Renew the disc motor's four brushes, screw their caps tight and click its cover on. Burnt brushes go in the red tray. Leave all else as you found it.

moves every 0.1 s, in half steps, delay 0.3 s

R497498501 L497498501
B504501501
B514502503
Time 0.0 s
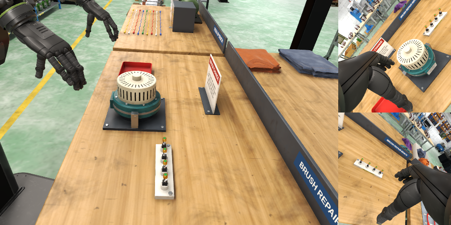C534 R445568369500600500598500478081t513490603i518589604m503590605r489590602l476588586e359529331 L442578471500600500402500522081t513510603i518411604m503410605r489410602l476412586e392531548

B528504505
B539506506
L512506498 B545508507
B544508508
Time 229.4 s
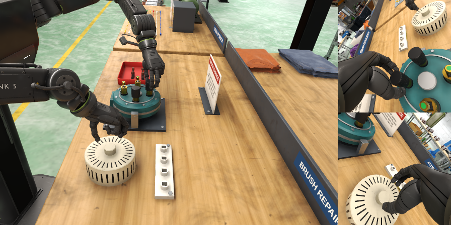C534 R466614379500600500591500542046t512510604i520568605m506569605r491533556l482532550e389550322 L488610450500600501445499583036t513485604i520437606m505437606r491467553l481467548e439542530

L503494499500354496500l500500501e532476398
L499496497500354496500e523452367
L498498499503354499500e507430338
L497498501503354499500t500495500i500506500m500506500e490426322
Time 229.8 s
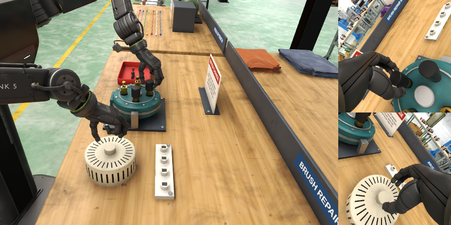C534 R466614379500600500591500542046t512510604i520568605m506569605r491533556l482532550e389550322 L488610450498600501404498528036t512485604i520437606m505437606r491467555l482467549e442540524

L499496502503352499500e485452329
L497494501503372497500t500495500i500505500e483476359
L496494498503416499500t501498499m500501499
L496496498500480500500t502490498i499505499m500504498r500500499l501500499
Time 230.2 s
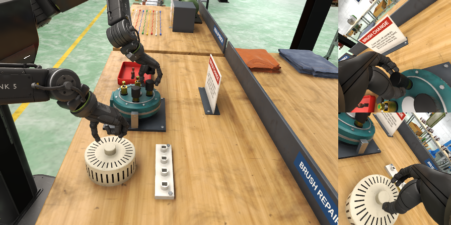C534 R466614379500600500591500542046t512510604i520568605m506569605r491533556l482532550e389550322 L488610450499600499415498448033t513484604i520438606m505438606r491466555l482467550e444531501

L497498501500552500500t502481495i499509497m500509496r500500497l501500498
L498498504500604500500t502475492i498513496m500513495
L497498503500632500500l500500498e500498613
L495500502499642502500t502474491i498512496m500512495r500500498l500500498e511538654
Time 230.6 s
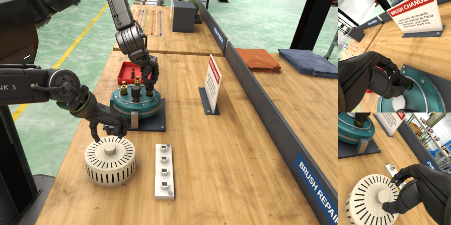C534 R466614378500600500591500542046t512510604i520568605m506569605r491533556l482532550e389550322 L488609449500600500454500411026t512480604i520443606m505442605r491466555l482467550e442527484

L496500500499646502500m499512496r500500498e516580680
L497498503498646499500t501478493i499511497m499511496r500500498l501500498e504588671
L497498503498646499500t500482495i499509497m500509497r500500498e491584646
L496498505499644497500t499487496i499507498m501507498r500500498l500499498
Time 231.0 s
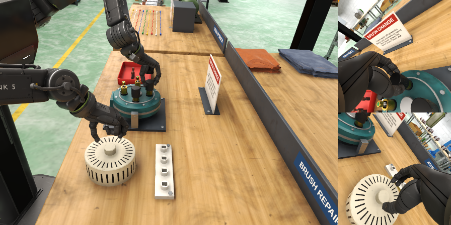C534 R466614378500600500591500542046t512510604i520568605m506569605r491533556l482532550e389550322 L488609449500600500415500448023t513479604i520444605m505444605r491466552l482467548e441526500

L497500503498638499500t498491498i499505499m501505499r500499498e485562583
L498498504496632498500t498494499i499504499m500504499l500500498
L500500504496628498500t499493499i499506499m500507498r500499499l500499498
L500500504496628498500t500490497i499507498m500508497r500499499
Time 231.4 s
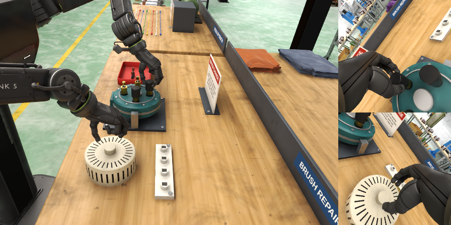C534 R466614379500600500591500542046t512510604i520568605m506569605r491533556l482532550e389550322 L488609449498600501404498528023t513479604i520444605m505443605r492467550l482466545e441539525

L501500503496632500500t500488497i499508498m500509497
L501500503495638502500t499488497r500499499
L499500502495644502500t499483495i498510497m499511496
L499500502495644502500t499483495e546534400
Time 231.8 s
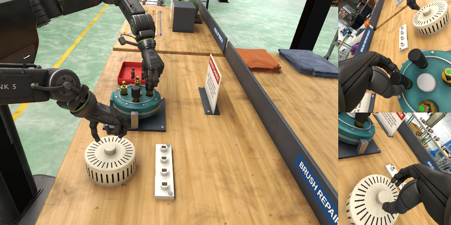C534 R466614379500600500591500542046t512510604i520568605m506569605r491533556l482532550e389550322 L488609449500600502457498590024t513479604i520443605m505442605r492465548l482465543e441549532

L497498501497610503500t500493499i499504499m500504499
Lt500501500i501500500m501500500
L499498502499490502500t500502500i501499500m501499500e497488503
L498498504500426500500t499502500i500498500m500498500
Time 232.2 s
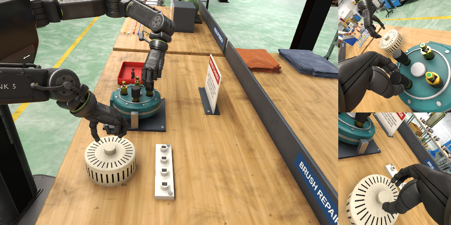C534 R466614379500600500591500542046t512510604i520568605m506569605r491533556l482532550e389550322 L488610450501600501535499594023t513478604i520443605m505443605r492464547l482465543e447561523

L498498504500380500500t499502500i500497500m500497500
L497498503498362499500t500503500i500497500m500496500e455450581
L496498500496362498500i500497500
L496496498496368498500
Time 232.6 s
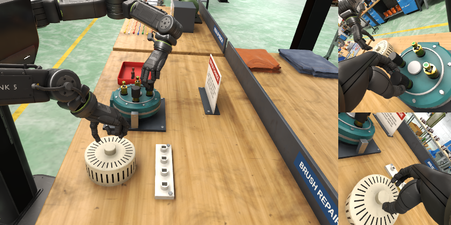C534 R466614379500600500591500542046t512510604i520568605m506569605r491533556l482532550e389550322 L489610449500600501551499586027t514481604i521441605m505441605r492464547l482465543e448559520

L494496498496376498500t500501500r500501501l500500501
L494496500496384498500i499500500r500500503l500501503e485432483
L494496500496386498500r500501503e501476483
L498496499496380498500t499501500r500501506l501502504
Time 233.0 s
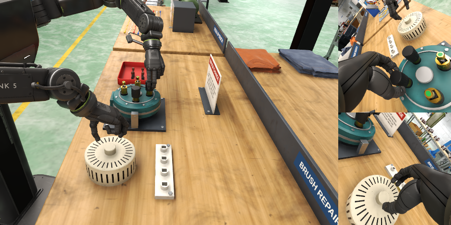C534 R466614379500600500591500542046t512510604i520568605m506569605r491533556l482532550e389550322 L489610450500600502469498595034t513484604i521437605m505437605r492464547l482465543e441549531

L503496499497368497500l500501502
L503496499499358497500e531480411
L501496498502354496500r500500502l500500501e530466382
L499496497501354498500e516442353
